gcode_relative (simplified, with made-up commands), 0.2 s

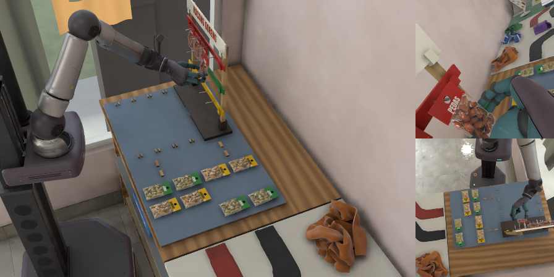R 624 225 312, 92 20 -34, 21 -98 -2, 43, tips 14 16 125, 25 74 126, 6 74 125, -10 42 58, -22 41 52. Base. Camera 360 -1272 1501, 14 69 -72, 98 -18 1

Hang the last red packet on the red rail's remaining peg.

G91 G1 X12.1 Y2.6 Z-2.0 A0.0 B0.0 C0.0 S28.1
